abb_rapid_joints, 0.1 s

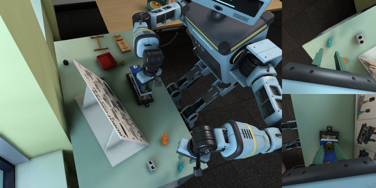R joints 118 -1 -78 77 -98 102 157, 509 66 110, 0 -1 -100, 99 17 0, 30. L joints 122 68 -86 94 90 -93 69, 519 443 93, 0 -1 -100, 69 -73 1, 36. Torso joints 331. Base. Camera 857 549 874, -32 -49 -81, -89 44 9
T_ROB_R: MoveAbsJ [117.7,-0.7,-77.6,76.8,-97.6,101.5,156.5], vmax, fine, tool0;
T_ROB_R: g_MoveTo 30.2;
T_ROB_L: MoveAbsJ [121.6,68.1,-86.1,93.6,90.2,-92.9,69.0], vmax, fine, tool0;
T_ROB_L: g_MoveTo 35.9;
Set_torso [330.6];
Set_base [0.0,0.0,0.0];

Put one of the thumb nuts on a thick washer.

T_ROB_R: MoveAbsJ [117.6,-0.7,-77.7,76.9,-97.6,101.5,156.3], vmax, fine, tool0;
T_ROB_R: g_MoveTo 38.4;
Set_base [0.2,0.1,0.0];
